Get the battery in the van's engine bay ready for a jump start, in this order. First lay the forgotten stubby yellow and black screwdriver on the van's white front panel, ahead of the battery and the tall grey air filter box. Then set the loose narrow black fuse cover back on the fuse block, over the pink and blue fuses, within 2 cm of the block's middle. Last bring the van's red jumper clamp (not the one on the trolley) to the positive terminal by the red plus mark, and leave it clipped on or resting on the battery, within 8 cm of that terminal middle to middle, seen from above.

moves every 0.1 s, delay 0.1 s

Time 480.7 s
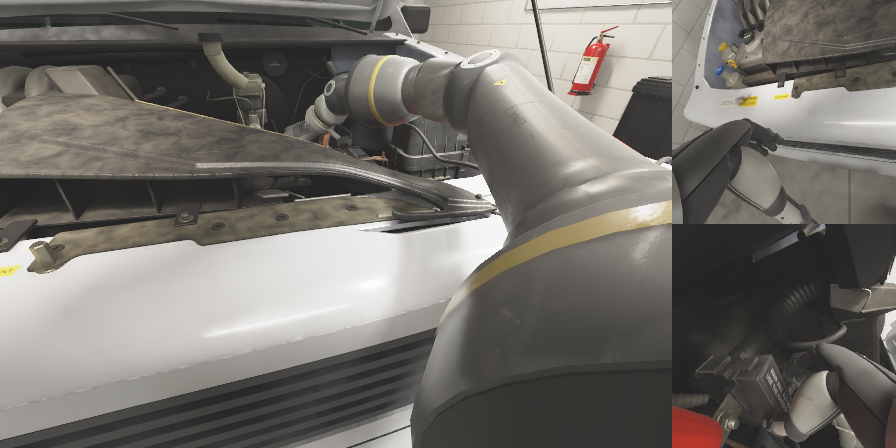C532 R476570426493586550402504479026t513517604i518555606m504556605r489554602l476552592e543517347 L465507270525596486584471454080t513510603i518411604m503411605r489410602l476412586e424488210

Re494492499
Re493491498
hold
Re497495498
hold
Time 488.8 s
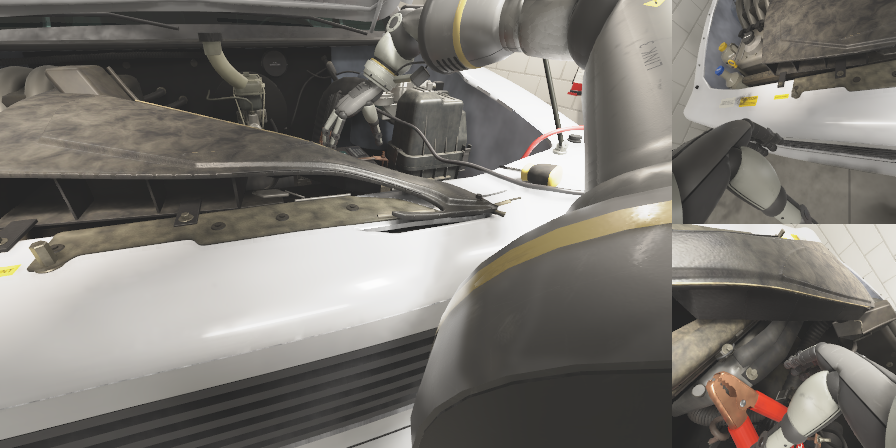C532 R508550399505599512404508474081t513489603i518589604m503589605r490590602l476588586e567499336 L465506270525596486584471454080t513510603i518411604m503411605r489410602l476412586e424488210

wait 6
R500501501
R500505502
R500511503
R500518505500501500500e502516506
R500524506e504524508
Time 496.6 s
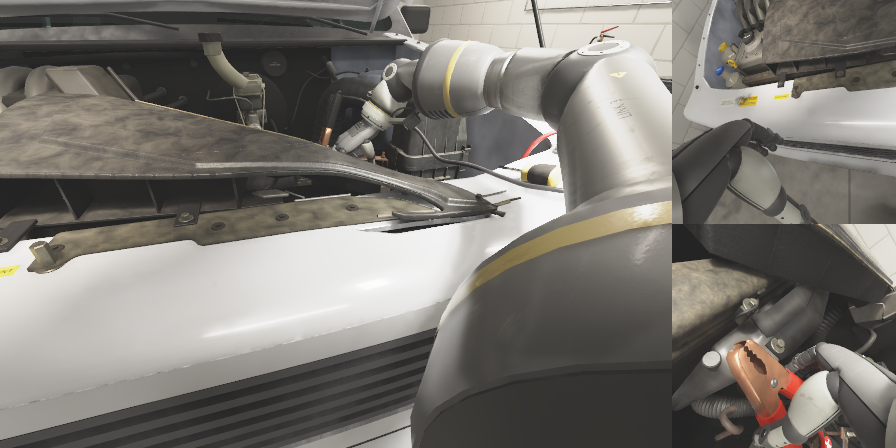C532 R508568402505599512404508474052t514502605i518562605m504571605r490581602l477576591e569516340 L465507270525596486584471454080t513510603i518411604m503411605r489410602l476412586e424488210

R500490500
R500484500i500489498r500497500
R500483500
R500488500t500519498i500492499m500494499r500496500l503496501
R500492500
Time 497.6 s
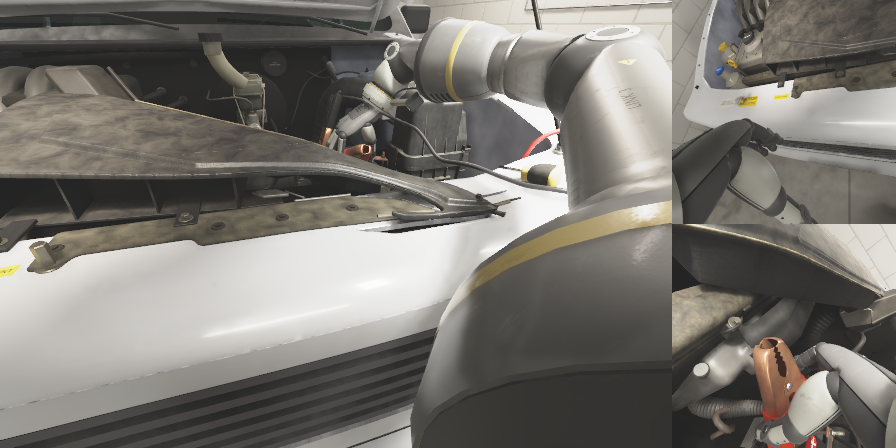C532 R508560402505599512404508475042t514506605i518555604m504566605r490577602l476574592e568512340 L465507270525596486584471454080t513510603i518411604m503411605r489410602l476412586e424488210

R500496502501503499500i499494499m500497500l504499500
R499492504502507498500
R498488506503511497500
R498487509504513497500e495480496
R497489511505515496500t497520498l504499500
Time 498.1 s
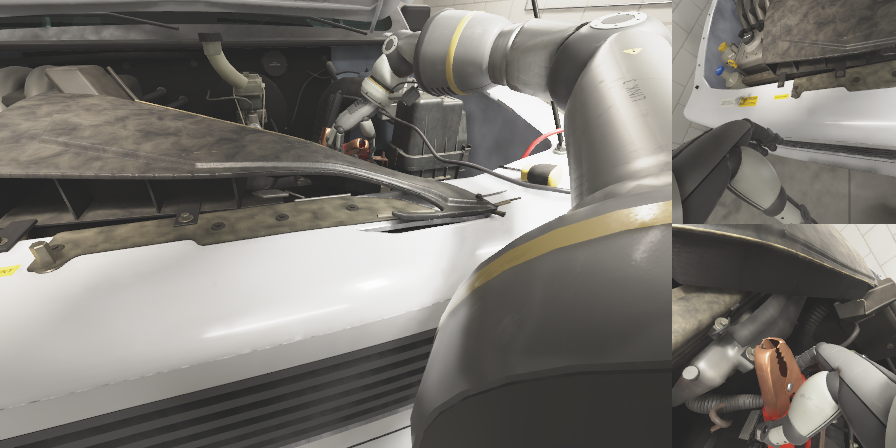C532 R508556405510598515401512488042t514506605i518555605m504566605r490577602l477574592e567506338 L465507270525596486584471454080t513510603i518411604m503411605r489410602l476412586e424488210

R497493513505516496500
R497499515505516496500
R497502516505516496500
R496503517505516496500
R496503517505516496500
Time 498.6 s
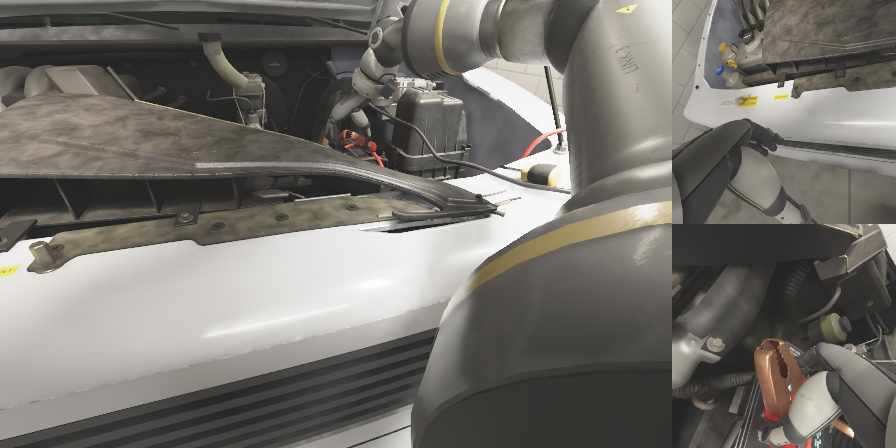C532 R507554413523595519404519519042t512506605i518555605m504566605r490578602l478575592e560499338 L465507270525596486584471454080t513510603i518411604m503411605r489410602l476412586e424488210

R497505517505516495500
R497505517505515495500
R496504517505515496500e471490502
R496504517505516496500
R496504517505516496500
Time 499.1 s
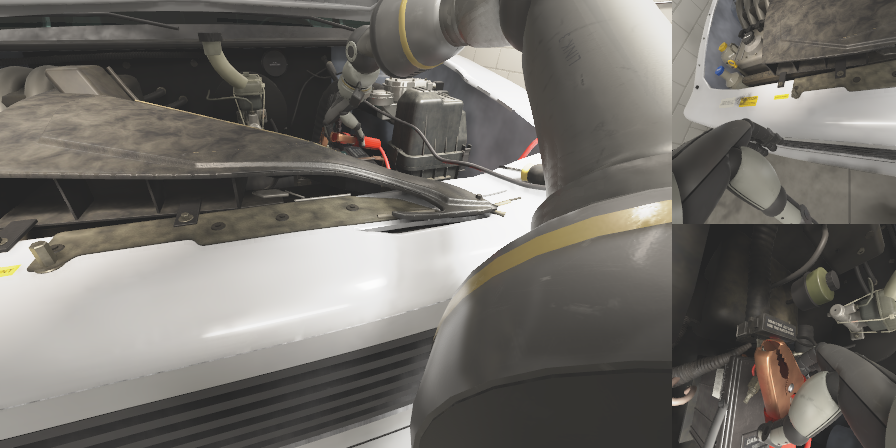C532 R505557423537591519416524549042t512506605i518555605m504566605r490578602l478575591e545494339 L465507270525596486584471454080t513510603i518411604m503411605r489410602l476412586e424488210

R497506516505516496500
R497507516505516496500
R497510513505515496500
R497517509505514496500
R498519506504512497500t500520498i500495498m499497499
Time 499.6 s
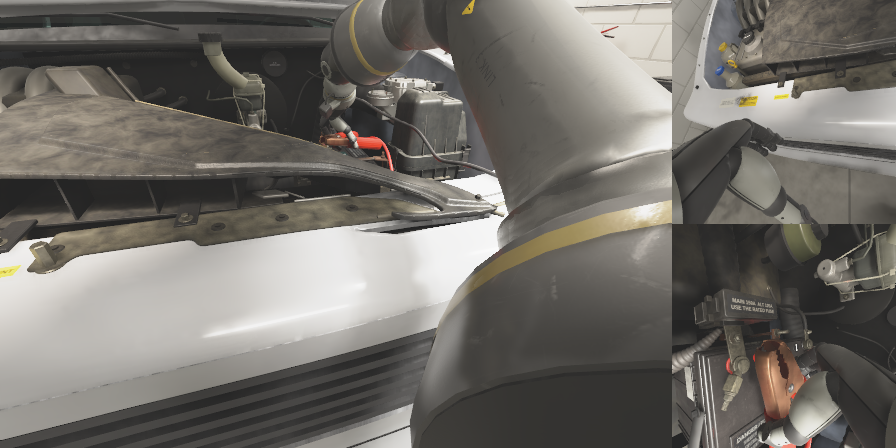C532 R503562431549586514437524574042t512506605i518555605m504566605r490578602l478575591e528497341 L465507270525596486584471454080t513510603i518411604m503411605r489410602l476412586e424488210

R499516503503508498500
R500510501502504499500
hold
R500500499
hold
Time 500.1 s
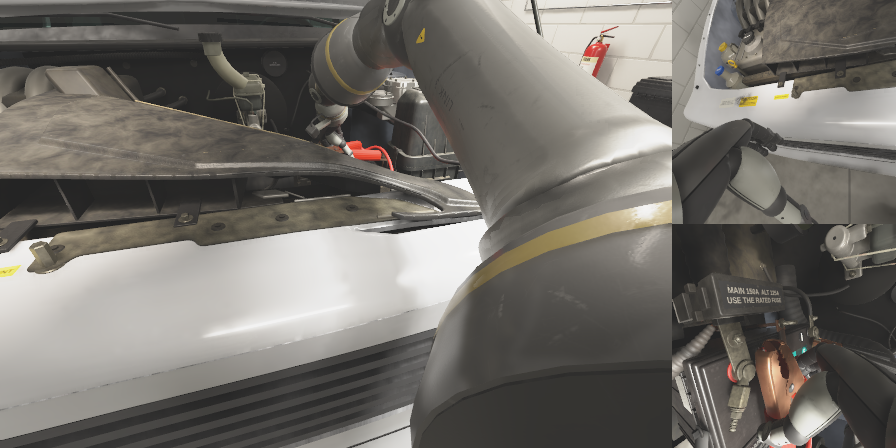C532 R503568432553584512446522581041t512506605i518554604m503566605r490578602l478575591e523499341 L465507270525596486584471454080t513510603i518411604m503411605r489410602l476412586e424488210

R500499500500501500500
hold
Rt501520498i500497500r499495501l502498501
R499501499
R498503499
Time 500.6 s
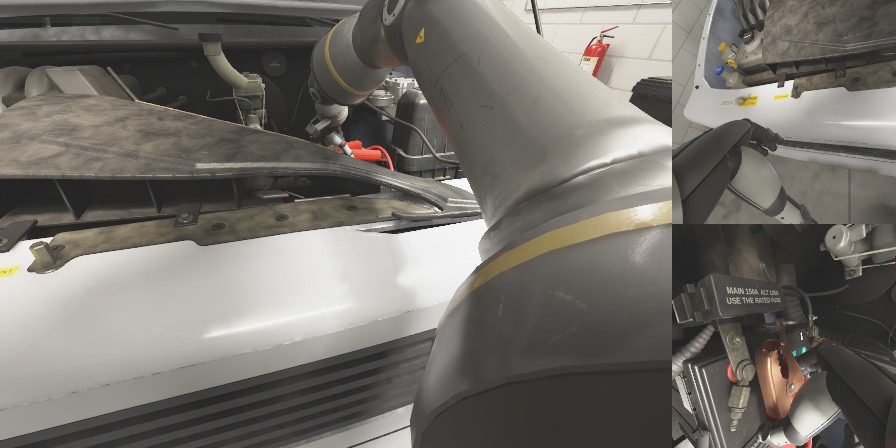C532 R503568432553584512446522581042t513506605i518555604m503566605r490578602l477576591e523499341 L465507270525596486584471454080t513510603i518411604m503411605r489410602l476412586e424488210

R497504500t500519498i499494499r500496500l503497501
R497504500
R498505499
R499505499
R500505500
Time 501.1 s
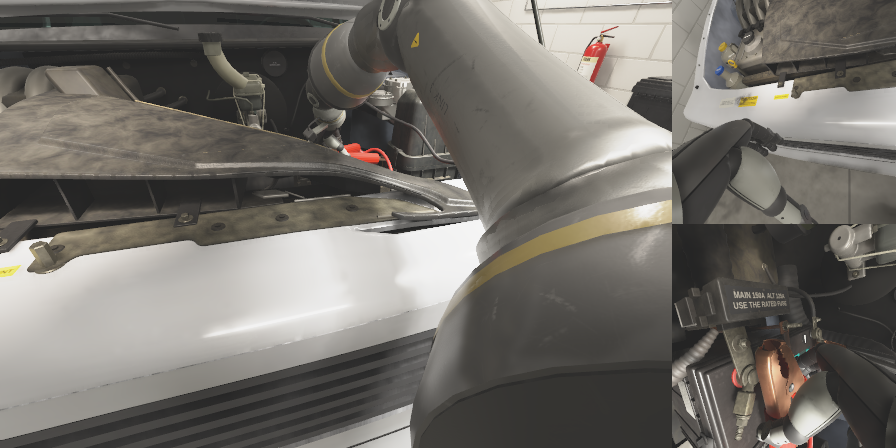C532 R502571431553584512446523581042t513507605i517555605m503566605r490578602l477575591e522500342 L465507270525596486584471454080t513510603i518411604m503411605r489410602l476412586e424488210

R500505500
R500506500
R500506500
R500505500
R500505500
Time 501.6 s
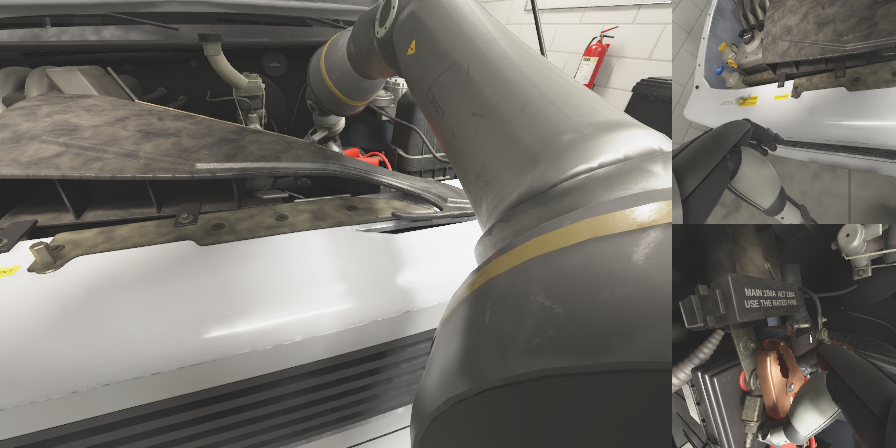C532 R502574431553584512446523581042t513507605i517555605m503566605r490578602l477576591e521502342 L465507270525596486584471454080t513510603i518411604m503411605r489410602l476412586e424488210

R500505500
R500506500
R500499500
hold
hold
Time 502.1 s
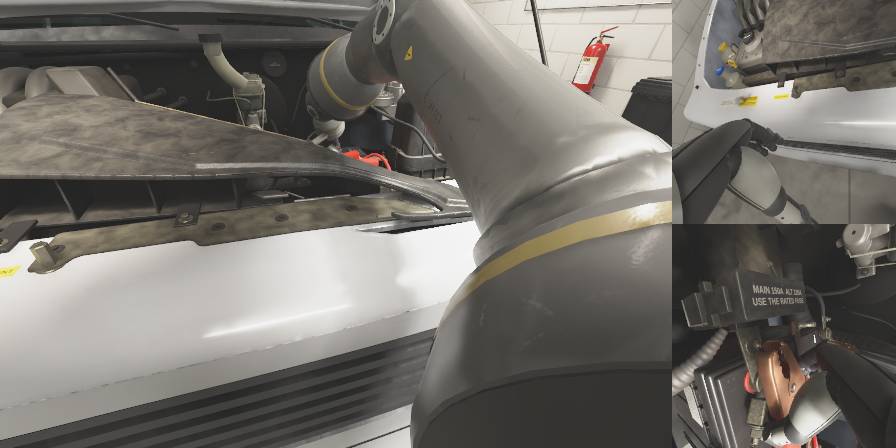C532 R502575432553584512446523581040t512507604i517555605m503566605r490578602l477576591e521502342 L465507270525596486584471454080t513510603i518411604m503411605r489410602l476412586e424488210

hold
R500500500
hold
R500500500500500500500t501511500i500498500m500498500r500497500l502498501
Rt500502500i500499500m500499500r500499500l500499500
Rt500499500i500501500m500501500r500501500l500501500
hold
Ri500501500m500502500r500502500l501502499
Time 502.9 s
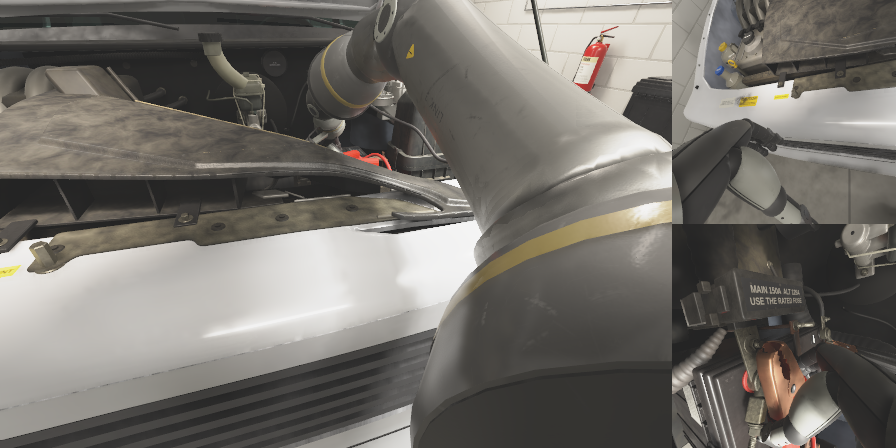C532 R502575432553584512446523581043t511505604i517556605m503567605r490579602l476577591e522502342 L465507270525596486584471454080t513510603i518411604m503411605r489410602l476412586e424488210

Rt501500500i500501500l501502499
Rt501496500i500504500m500505500r500504500l500504498
Rt501492500i500513500m500509500r500507500l501507497
Rt502488499i500522499m500512499r500509500l500510495
Rt503485498i500524499m500511500l500507497
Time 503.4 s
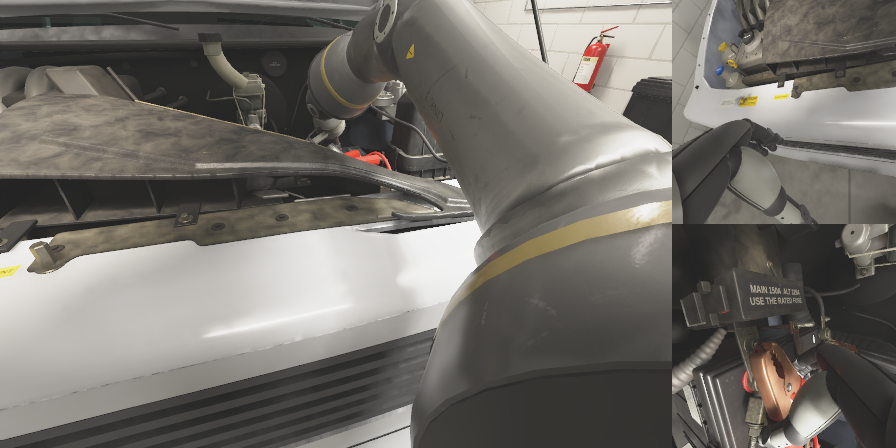C532 R502575432553584512446523581056t510501605i517566605m503575605r490586602l478581589e522502342 L465507270525596486584471454080t513510603i518411604m503411605r489410602l476412586e424488210

Rt504483496i500523498m500509500l499506497
Rt504486496i501519496m500509501
Rt502495498i502513495m500506500
Rt500503502
Rt499506503i502504498
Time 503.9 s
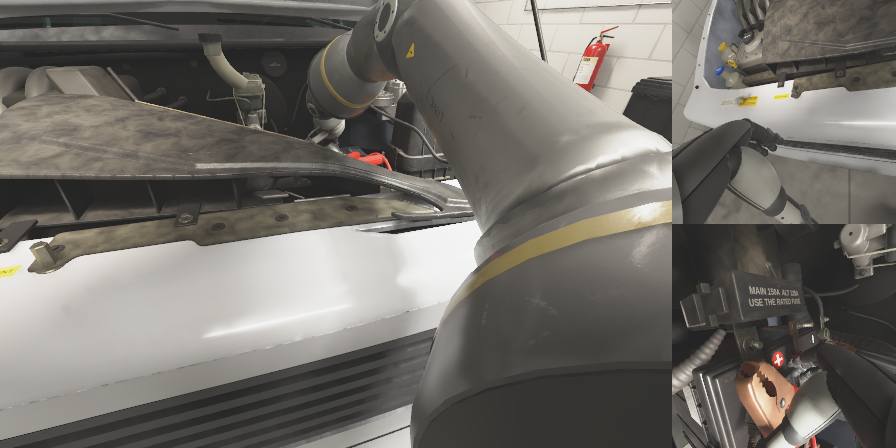C532 R502574432553584512446522581081t514483601i516594602m503589606r490590602l477588586e522502342 L465507270525596486584471454080t513510603i518411604m503411605r489410602l476412586e424488210

Rt499505502i502502499
Ri502501499
R500501500t499503501i502500500
R499499500t500503501i502500500
R497492499t500504501i502499500
R493482498i502499500
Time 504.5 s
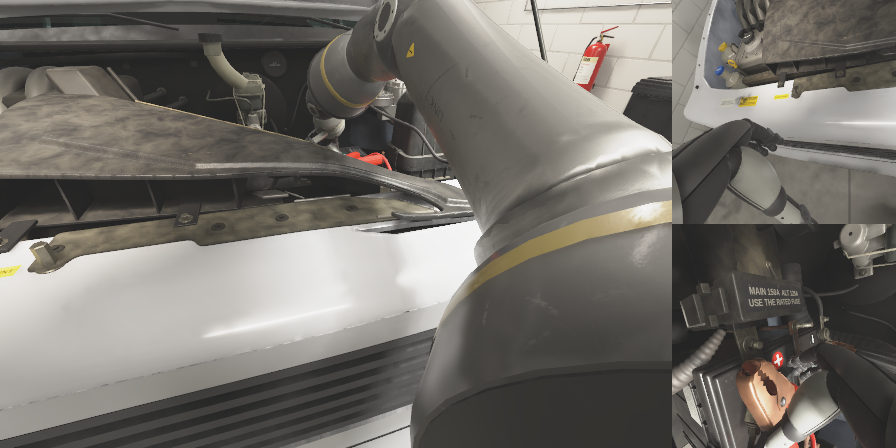C532 R502574431553584512446523581081t513489603i518592603m503589605r490590602l477588586e521501342 L465507270525596486584471454080t513510603i518411604m503411605r489410602l476412586e424488210

R489469495t500501500i500499500
R489460492t500499500i499500500e505482493
R493454489t500498500e512478491
R498454486e518477490
R500455485e520480491
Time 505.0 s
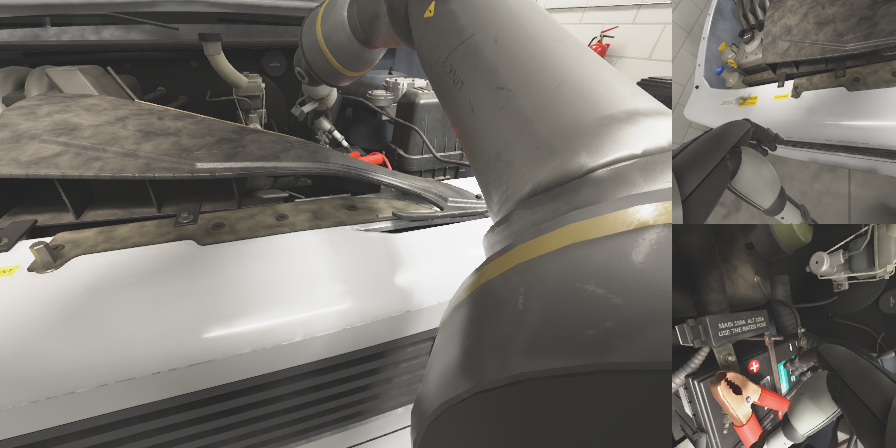C532 R497554427553584512446522581081t513490603i518588605m503589605r490590602l477588586e526490338 L465507270525596486584471454080t513510603i518411604m503411605r489410602l476412586e424488210

R502461486e517484492
R502473490e513490495
R501484494e509496498
hold
R500499500
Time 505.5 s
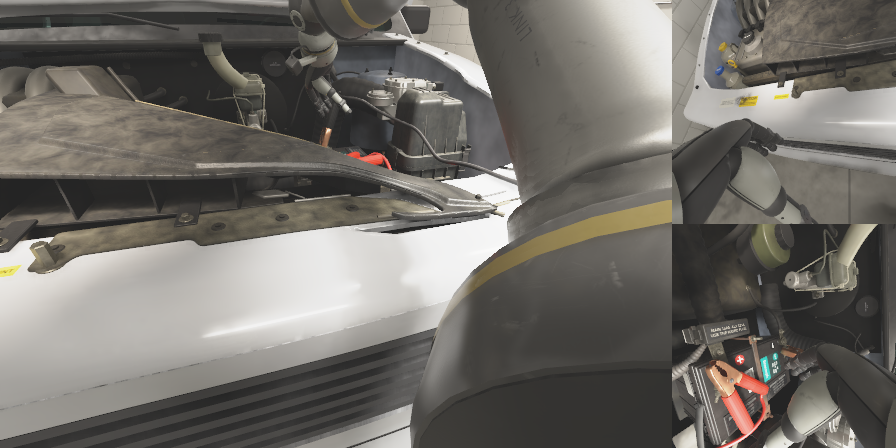C532 R498538422553584512446522581081t513489603i518588605m503589605r490590602l477588586e533486335 L465507270525596486584471454080t513510603i518411604m503411605r489410602l476412586e424488210

hold
hold
hold
hold
hold
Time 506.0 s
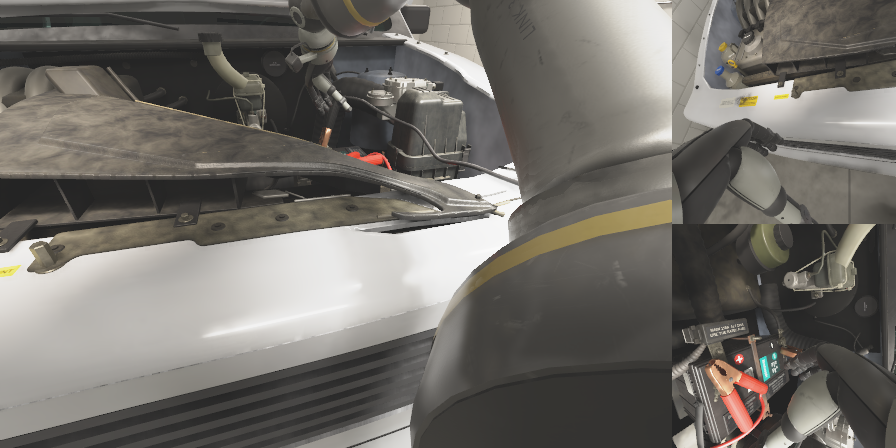C532 R498538422553584512446523581081t513489603i518588605m503589605r490590602l477588586e533486335 L465507270525596486584471454080t513510603i518411604m503411605r489410602l476412586e424488210

hold
hold
hold
hold
hold
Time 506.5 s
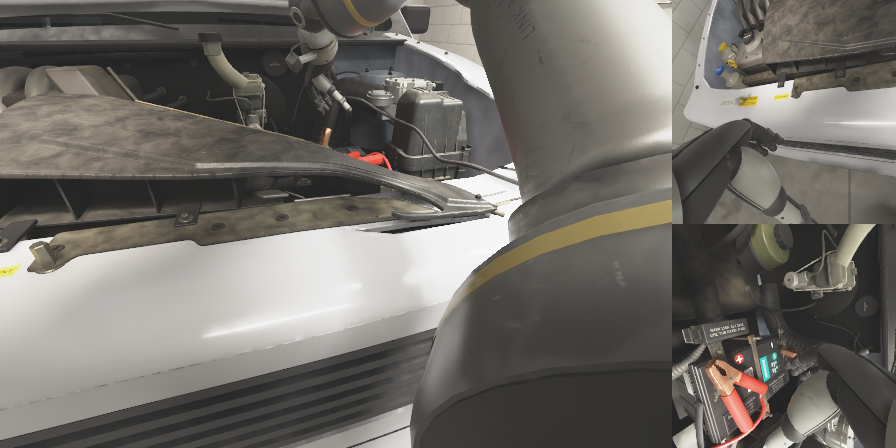C532 R498538422553584512446523581081t513489603i518588605m503589605r490590602l477588586e533486335 L465507270525596486584471454080t513510603i518411604m503411605r489410602l476412586e424488210

done
